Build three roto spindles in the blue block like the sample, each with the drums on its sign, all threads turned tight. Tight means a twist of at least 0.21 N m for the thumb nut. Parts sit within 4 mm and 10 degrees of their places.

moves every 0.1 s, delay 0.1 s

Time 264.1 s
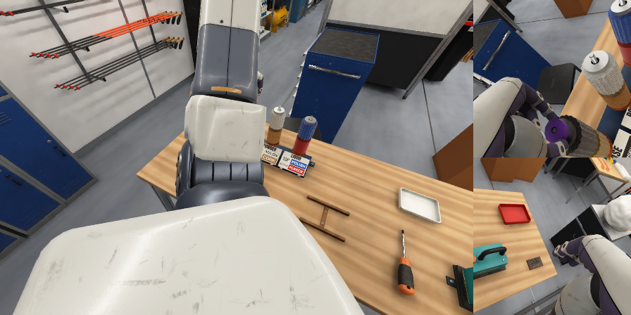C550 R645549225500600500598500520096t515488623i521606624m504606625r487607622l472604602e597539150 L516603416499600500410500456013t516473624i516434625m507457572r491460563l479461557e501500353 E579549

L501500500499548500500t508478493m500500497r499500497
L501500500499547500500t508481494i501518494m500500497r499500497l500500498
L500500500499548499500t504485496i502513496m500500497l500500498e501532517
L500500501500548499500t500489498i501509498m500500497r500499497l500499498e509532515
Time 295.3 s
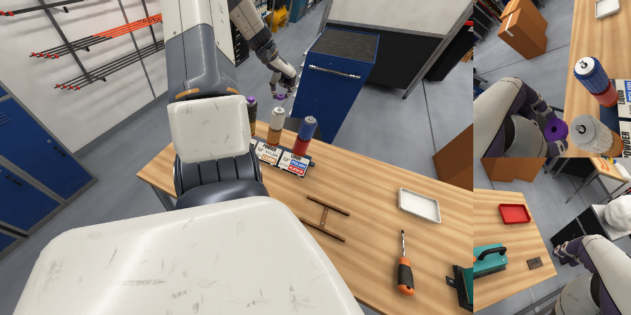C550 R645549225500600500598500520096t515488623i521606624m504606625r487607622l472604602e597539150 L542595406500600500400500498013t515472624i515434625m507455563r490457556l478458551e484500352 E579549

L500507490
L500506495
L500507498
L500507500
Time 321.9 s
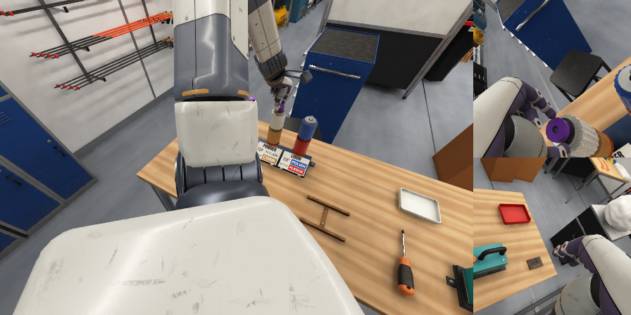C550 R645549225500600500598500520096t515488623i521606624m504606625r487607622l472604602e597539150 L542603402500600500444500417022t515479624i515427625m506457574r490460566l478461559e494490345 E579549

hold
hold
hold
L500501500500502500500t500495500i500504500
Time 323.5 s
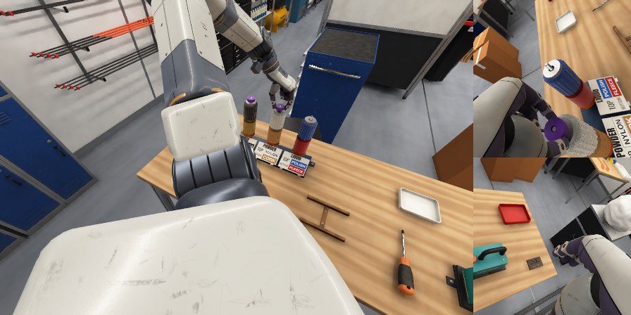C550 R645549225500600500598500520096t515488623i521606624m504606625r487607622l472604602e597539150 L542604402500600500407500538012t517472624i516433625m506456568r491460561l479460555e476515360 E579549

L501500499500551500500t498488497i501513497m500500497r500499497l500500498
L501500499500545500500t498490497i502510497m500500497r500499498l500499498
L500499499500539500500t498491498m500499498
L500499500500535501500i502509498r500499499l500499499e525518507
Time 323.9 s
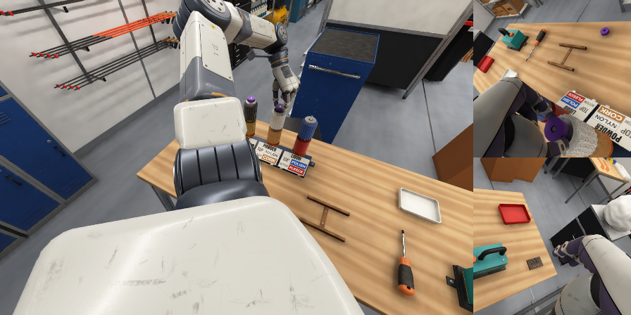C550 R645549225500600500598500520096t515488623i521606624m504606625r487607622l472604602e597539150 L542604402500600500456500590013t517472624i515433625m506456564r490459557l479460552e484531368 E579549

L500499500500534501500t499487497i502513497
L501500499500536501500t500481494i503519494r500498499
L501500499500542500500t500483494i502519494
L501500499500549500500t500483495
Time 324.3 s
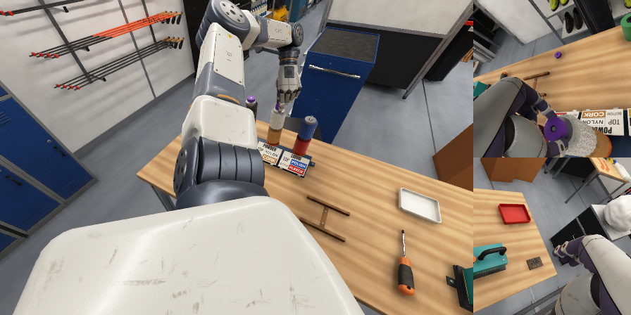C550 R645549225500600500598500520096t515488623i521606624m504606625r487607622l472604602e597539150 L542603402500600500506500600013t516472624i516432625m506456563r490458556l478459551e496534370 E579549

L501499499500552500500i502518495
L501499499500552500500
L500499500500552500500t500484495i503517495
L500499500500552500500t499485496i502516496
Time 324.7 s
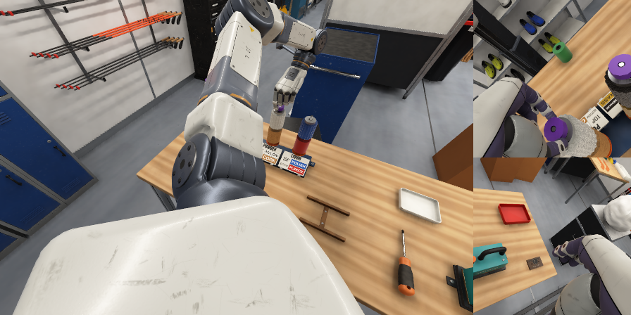C550 R645549225500600500598500520096t515488623i521606624m504606625r487607622l472604602e597539150 L542603402500600500572500570013t516472624i515433625m506456563r490457556l478459551e506529368 E579549

L500499500500553500500i502515496
L500499500500552500500t499486496i502514496
L500500500500552500500t499487497i502513497
L500500500500552500500t499488497i502512497
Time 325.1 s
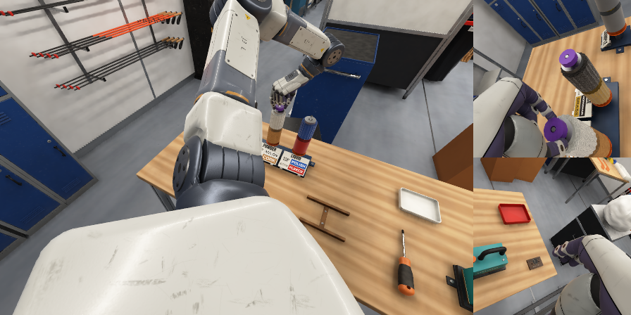C550 R645549225500600500598500520096t515488623i521606624m504606625r487607622l472604602e597539150 L542603402500600500600500500013t515472624i515433625m506456563r490457556l478459551e502523366 E579549

L499499500500552500500t500489497i502511497
L500499500500552500500t500490498i502510498
L500499500500552500500i502509498
L500499500500552500500
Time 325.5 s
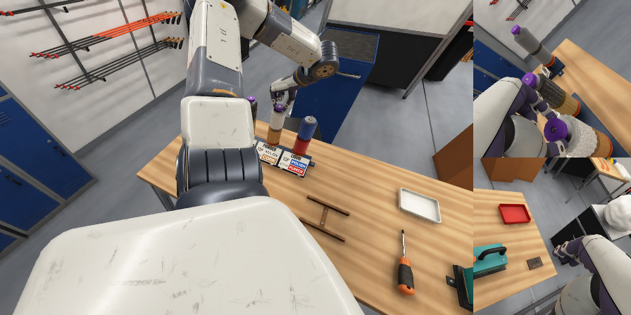C550 R645549225500600500598500520096t515488623i521606624m504606625r487607622l472604602e597539150 L542603402500600500572500430014t515473624i515433625m506456563r490457556l478459551e489518364 E579549

L499499500500551499500t499491498e471474481
L499500500500551499500i501508498
L500500500500548500500t500492498i501507498
L500499500500540500500
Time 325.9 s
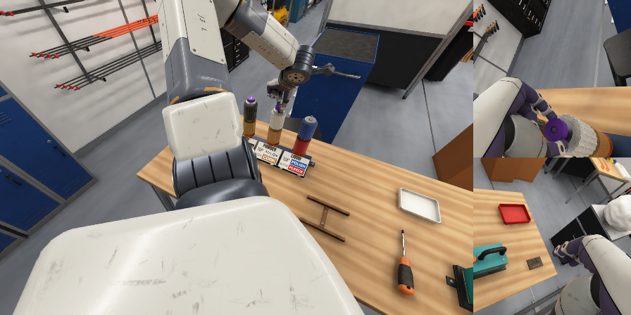C550 R645549225500600500598500520096t515488623i521606624m504606625r487607622l472604602e597539150 L542604402500600499504499400014t515473625i516433625m506456563r490457556l478459551e477509357 E579549

L500499501501522499500r499500501
Lt499490498i501510498
Lt499487496i501512497
Lt499486496i501513497r500500499
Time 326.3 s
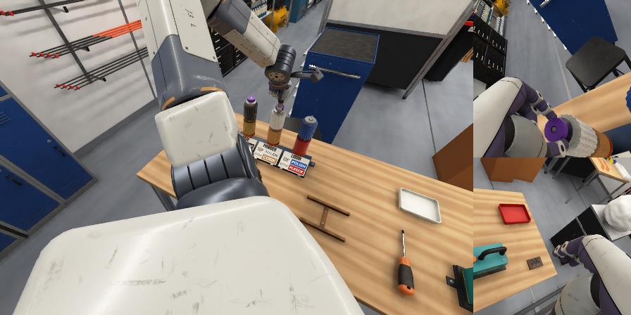C550 R645549225500600500598500520096t515488623i521606624m504606625r487607622l472604602e597539150 L542604401500600500467500406014t516473625i515433625m506456563r490457557l478459551e472506354 E579549

L500499501500500500500t500488497i502511497
Lt500489498i502510498
L499499501500496500500t500495499i501504499
L500500500500491500500t499500500i500499500r500500501
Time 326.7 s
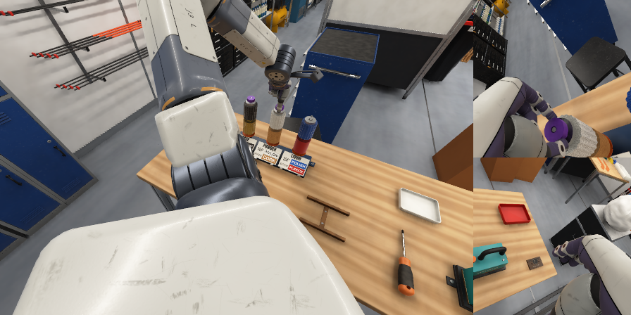C550 R645549225500600500598500520096t515488623i521606624m504606625r487607622l472604602e597539150 L542603402500600500468500405014t516473625i515433625m506456563r490457556l478459551e472506354 E579549

L501500500499479500500t500502500i500497500
L500500500499464500500t500504500i499496500
L500500500500453500500i499496500
L501501500500448501500t500503500
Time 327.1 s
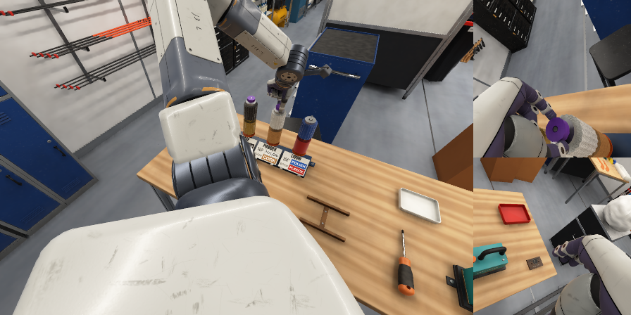C550 R645549225500600500598500520096t515488623i521606624m504606625r487607622l472604602e597539150 L542603402501600500507500400019t515476625i515429625m506456563r490457557l478459551e475508357 E579549

L501501500500445501500i500499500e533526520
L500501500500444501500t500502500m500501505r500502503l500500503
L500501500500444500500m500500506r500502504l500501503
L499501499499444500500m500500506r500503504l501502506e532520509
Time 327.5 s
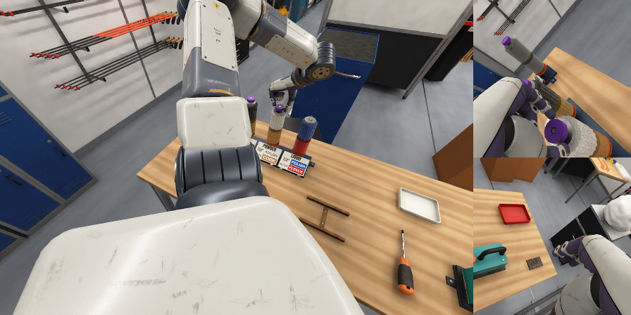C550 R645549225500600500598500520096t515488623i521606624m504606625r487607622l472604602e597539150 L542603402500600500577500436022t515479625i515427625m506456566r490458558l478459552e488519364 E579549

L499501499499445500500m500500506r500502504l500501503
L500500500500445500500m500500502l500500503
L500500500500445501500m500500502r500500502l500500502e529503499
L500500500500445500500m500500502r500500502
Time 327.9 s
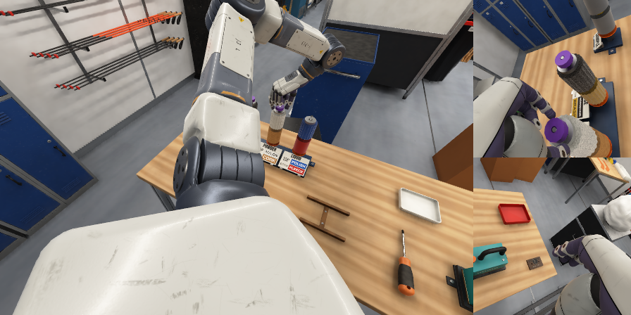C550 R645549225500600500598500520096t515488623i521606624m504606625r487607622l472604602e597539150 L542603402500600500599500512022t515479625i515427625m506456571r490461563l478460557e500525367 E579549

L501499500500445500500
L500500500499445499500m500500502r500499502l501500501
L499500501500444499500
L499500501500445500500l500500501
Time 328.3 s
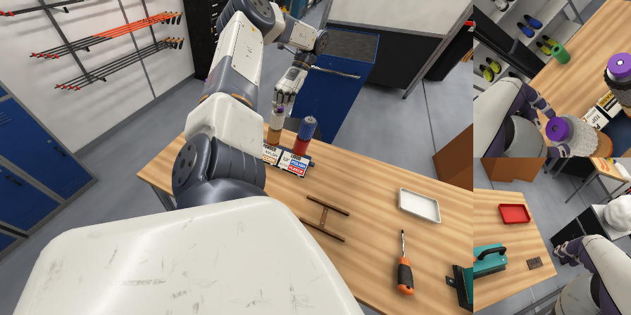C550 R645549225500600500598500520096t515488623i521606624m504606625r487607622l472604602e597539150 L542603402500600500559500580022t515479625i515427625m506457573r490460565l479460559e506529368 E579549

L499500500500449500500
L500500499500454500500e466508503
L500500499500461500500
L500500499500466500500e471498498
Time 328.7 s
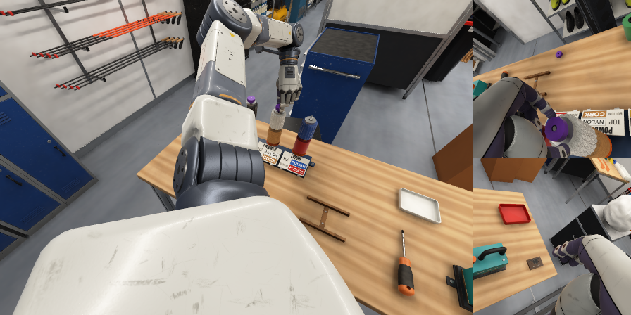C550 R645549225500600500598500520096t515488623i521606624m504606625r487607622l472604602e597539150 L542603402500600500491500600022t515479625i515427625m506457574r490460566l478460559e495534370 E579549

L500500499500466500500
L500500500500463500500
L500500500500456500500
L499500500500449500500
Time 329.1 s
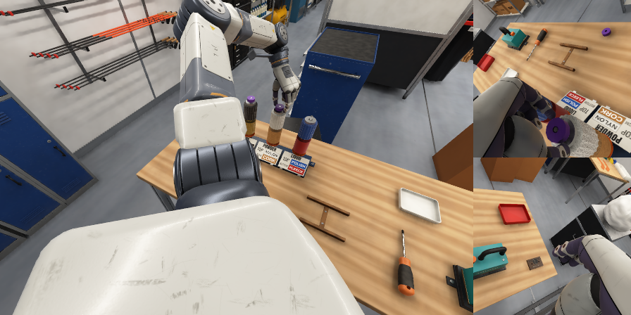C550 R645549225500600500598500520096t515488623i521606624m504606625r487607622l472604602e597539150 L543604401500600500442500581022t515479625i515427625m506457574r490460566l478460559e483530368 E579549

L498499500500445500500
L498499500501445500500
L499500500501445500500
L500500500501445500500
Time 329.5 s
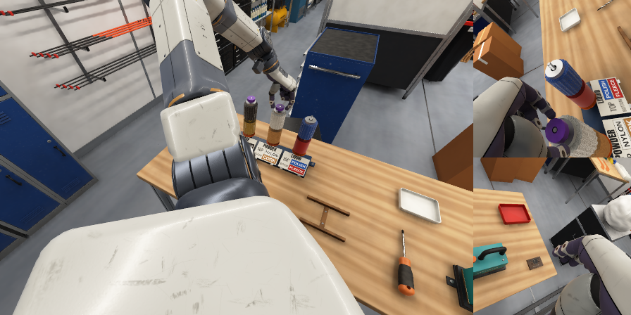C550 R646549225500600500598500520096t515488623i521606624m504606625r487607622l472604602e597539150 L543603402500600499401500515022t515479625i515427625m506457574r490460566l478460559e475513359 E579549

L500500501500444500500
L501500501501445500500
L501500500501448500500
L500500500501451501500
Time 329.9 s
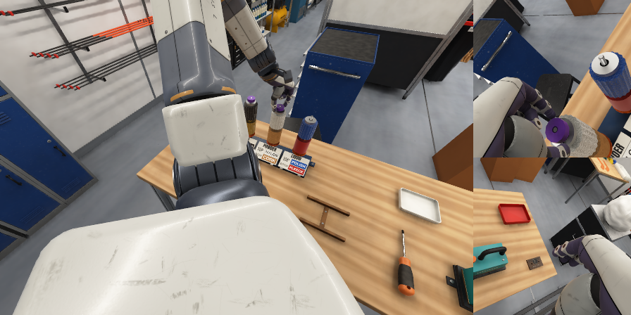C550 R645549225500600500598500520096t515488623i521606624m504606625r487607622l472604602e597539150 L542603402500600499421500438022t515479625i515427625m506457574r490460566l478460559e481497350 E579549

L500501500501466501500
L501501500
L500500501500497500500
hold
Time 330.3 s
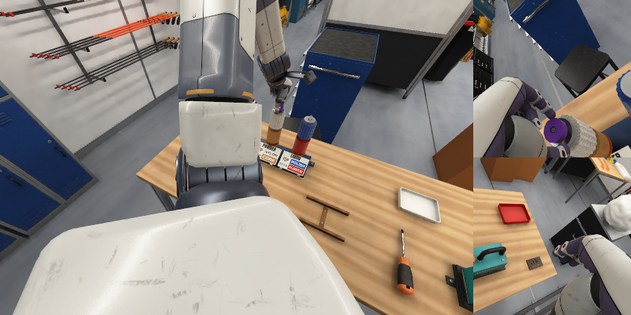C550 R645549225500600500598500520096t515488623i521606624m504606625r487607622l472604602e596539150 L542603402500600500452500412022t515479625i515427625m506457574r490460566l478460559e497489344 E579549

hold
L501500500500503500500t500496500i500503500
L502500500500506500500t500494500i500505500
L501500500500510500500t500494500i500505500
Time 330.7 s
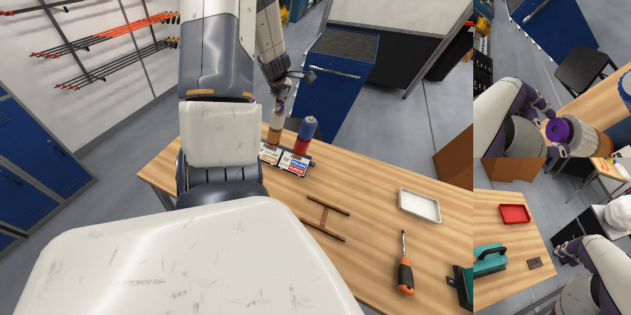C550 R645549225500600500598500520096t515488623i521606624m504606625r487607622l472604602e597539150 L542603402500600500450500414020t515478625i515429625m506457574r490460566l478460559e498490344 E579549

L500500500500515500500t500495499i500504499
L499500501500527500500t501486496i502514496m500500498r500500498l501500498
L499500501500539500500t502477493i504523493m500500497r500500497
L500500501500546499500t501475492i504524492m500500497l501500497
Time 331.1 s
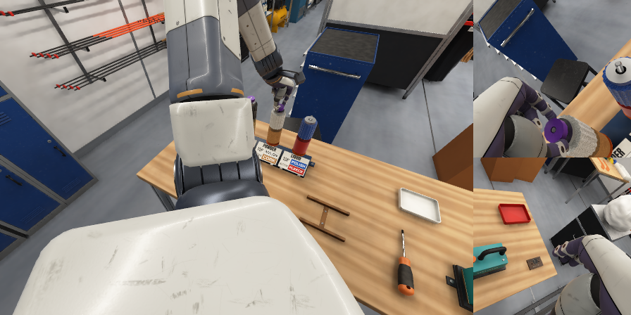C550 R645549225500600500598500520096t515488623i521606624m504606625r487607622l472604602e597539150 L542603402499600500426500433014t516473624i515432625m506456573r490460565l479460558e488493347 E579549

L500500501499550499500t501474491i504526491m500500497r500500497
L500500501500551500500i503523492m500500497r500500497l501500498
L500500501500552500500t501476492i503522493m500500497l500500498
L501500500500553500500t500478493i502520493m500500497r500500497l500500498
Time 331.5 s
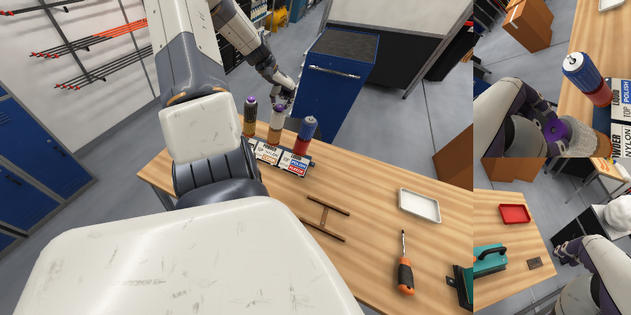C550 R646549225500600500598500520096t515488623i521606624m504606625r487607622l472604602e597539150 L543604402500600500400500500013t516473624i516433625m506456569r490460561l479460556e475506355 E579549

L501500500500552500500t500480494i502519494m500500497l500500498
L501500501500552500500t500482495i502517495m500500497r500499497l500499498
L501500501500551500500t500484495i502515495m500500497l500499498
L501500500499547501500t499486496i501514496m500499498r500499498l500499498e525536516
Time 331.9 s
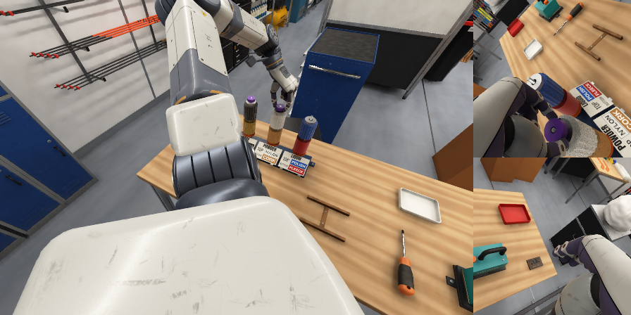C550 R645549225500600500598500520096t515488623i521606624m504606625r487607622l472604602e597539150 L543604402501600501428500569013t516473624i516433625m507456565r490460558l479460553e479521364 E579549

L500500500499543501500i501513496m500499498r500499499
L500500500500537500500t499485496i501514496l500499499
L500500500500534500500t499483495i502516495r499499499
L500500500500538501500t500482495i503517495r499499499
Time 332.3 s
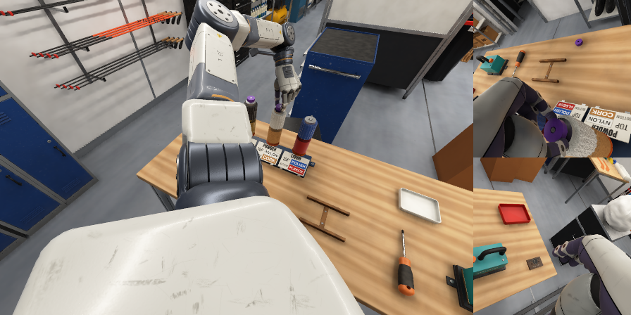C550 R645549225500600500598500520096t515488623i521606624m504606625r487607622l472604602e597539150 L542604402501600500480500598014t516473624i515433625m507455563r490459557l478459551e488535369 E579549

L501500499500543501500i503517495
L503500499500547500500t499485496i502515496r500498499
L502500499500550500500t499490497i501511497
L501500499500552500500t499489497i502512497
